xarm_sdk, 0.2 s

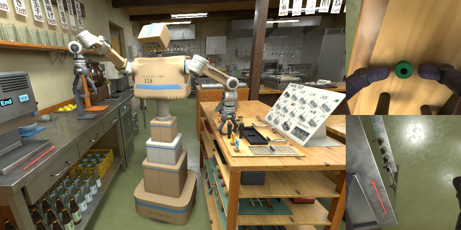R 489 -283 1140, 0 0 -100, 0 100 0, 126, tips 0 -74 146, 0 74 147. L 281 510 857, 0 1 -100, -63 78 1, 32, tips 0 25 130, 0 -24 131. Base. Camera 1293 495 1296, -91 -29 -30, -29 96 -4
right.set_servo_cartesian([489.0, -283.0, 1139.7, -179.9, -0.1, -179.9])
right.set_gripper_position(850)
right.move_thumb(0.0, -74.4, 146.1)
right.move_index(0.0, 73.6, 146.7)
left.set_servo_cartesian([280.9, 510.5, 857.2, 179.6, 0.4, -141.0])
left.set_gripper_position(218)
left.move_thumb(0.0, 25.0, 130.3)
left.move_index(0.0, -23.9, 130.8)
base.move(0.0, 0.0, 0.0)

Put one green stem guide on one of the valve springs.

right.set_servo_cartesian([489.1, -283.1, 1139.7, -180.0, -0.1, -179.9])
left.set_servo_cartesian([281.1, 510.8, 856.5, 179.6, 0.4, -141.0])
left.set_gripper_position(165)
left.move_thumb(0.0, 21.9, 130.3)
left.move_index(0.0, -19.7, 130.8)
